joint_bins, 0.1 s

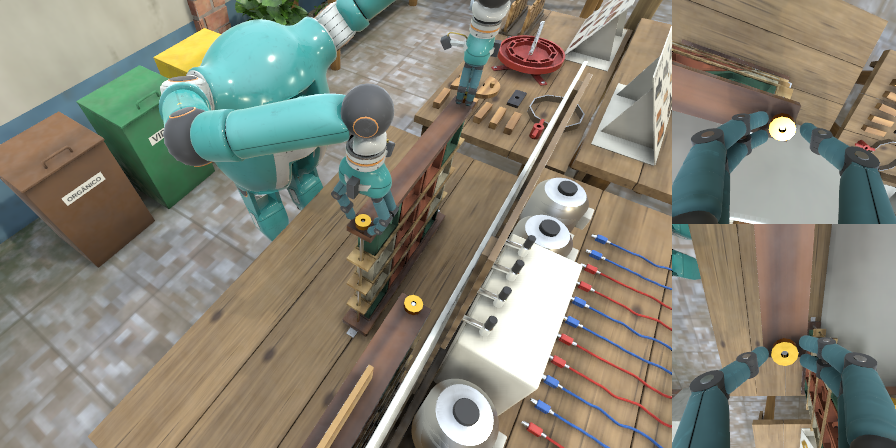R joints 113 49 -76 62 -73 106 -155, 541 -174 486, 0 0 -100, 97 26 0, 34, tips 0 -26 146, 12 25 146, -12 25 147. L joints 138 74 -114 92 -54 90 154, 443 277 485, 0 0 -100, -47 88 0, 34, tips 0 26 145, 12 -25 147, -12 -25 147. Torso joints 486. Base. Camera 839 -498 1049, -46 40 -80, 68 73 -3

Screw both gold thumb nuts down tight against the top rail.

128 128 128 128 128 128 128 69 128 128 128 128 128 128 128 128 128 128 128 128 128 128 128 128 70 128 128 128 128 128 128 128 128 128 128 128 128 128
